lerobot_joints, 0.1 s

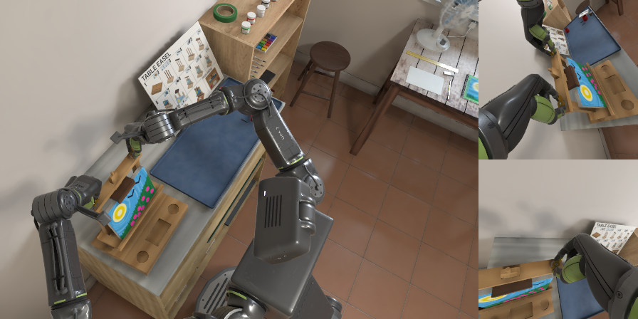R joints 123 22 -98 88 85 -86 101, 547 -50 346, 7 26 -96, 87 -49 -7, 2, tips 11 34 123, 16 59 124, 6 44 66, -10 40 59, -21 40 53. L joints 117 40 -94 80 122 -71 -35, 532 139 345, 13 4 -99, -27 96 1, 2, tips 16 -34 123, 16 -60 125, 6 -44 66, -10 -41 58, -21 -40 53. Torso joints 421. Base. Camera 49 358 1276, 19 -51 -84, -87 -49 10
{"right_j1.pos": 122.7, "right_j2.pos": 21.9, "right_j3.pos": -97.9, "right_j4.pos": 88.4, "right_j5.pos": 85.2, "right_j6.pos": -85.8, "right_j7.pos": 100.6, "right_grip.pos": 2, "right_thumb_x.pos": 11.2, "right_thumb_y.pos": 34.4, "right_thumb_z.pos": 123.4, "right_index_x.pos": 16.2, "right_index_y.pos": 59.2, "right_index_z.pos": 124.0, "right_middle_x.pos": 6.4, "right_middle_y.pos": 43.9, "right_middle_z.pos": 66.0, "right_ring_x.pos": -9.5, "right_ring_y.pos": 39.8, "right_ring_z.pos": 58.8, "right_little_x.pos": -21.2, "right_little_y.pos": 39.9, "right_little_z.pos": 53.4, "left_j1.pos": 117.1, "left_j2.pos": 40.2, "left_j3.pos": -94.2, "left_j4.pos": 80.5, "left_j5.pos": 122.0, "left_j6.pos": -71.4, "left_j7.pos": -34.9, "left_grip.pos": 2, "left_thumb_x.pos": 15.9, "left_thumb_y.pos": -34.5, "left_thumb_z.pos": 123.2, "left_index_x.pos": 15.7, "left_index_y.pos": -59.7, "left_index_z.pos": 124.9, "left_middle_x.pos": 6.4, "left_middle_y.pos": -43.7, "left_middle_z.pos": 65.9, "left_ring_x.pos": -9.5, "left_ring_y.pos": -40.6, "left_ring_z.pos": 58.1, "left_little_x.pos": -21.3, "left_little_y.pos": -40.4, "left_little_z.pos": 52.7, "t1.pos": 421.0, "forward.pos": 0.0, "left.pos": 0.0, "turn_left.pos": 0.0}

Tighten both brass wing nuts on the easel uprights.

{"right_j1.pos": 124.2, "right_j2.pos": 13.4, "right_j3.pos": -101.0, "right_j4.pos": 79.5, "right_j5.pos": 89.6, "right_j6.pos": -97.4, "right_j7.pos": 122.7, "right_grip.pos": 0, "right_thumb_x.pos": 16.5, "right_thumb_y.pos": 44.6, "right_thumb_z.pos": 120.4, "right_index_x.pos": 17.4, "right_index_y.pos": 51.6, "right_index_z.pos": 121.4, "right_middle_x.pos": 6.4, "right_middle_y.pos": 44.4, "right_middle_z.pos": 63.5, "right_ring_x.pos": -9.6, "right_ring_y.pos": 40.4, "right_ring_z.pos": 57.6, "right_little_x.pos": -20.8, "right_little_y.pos": 40.0, "right_little_z.pos": 52.4, "left_j1.pos": 111.7, "left_j2.pos": 35.0, "left_j3.pos": -87.9, "left_j4.pos": 68.1, "left_j5.pos": 130.1, "left_j6.pos": -84.8, "left_j7.pos": -64.6, "left_grip.pos": 0, "left_thumb_x.pos": 15.7, "left_thumb_y.pos": -41.4, "left_thumb_z.pos": 121.0, "left_index_x.pos": 17.6, "left_index_y.pos": -48.4, "left_index_z.pos": 120.9, "left_middle_x.pos": 6.4, "left_middle_y.pos": -43.7, "left_middle_z.pos": 63.3, "left_ring_x.pos": -10.0, "left_ring_y.pos": -41.4, "left_ring_z.pos": 56.9, "left_little_x.pos": -21.1, "left_little_y.pos": -40.9, "left_little_z.pos": 51.7, "t1.pos": 420.4, "forward.pos": 0.0, "left.pos": -0.1, "turn_left.pos": 0.0}
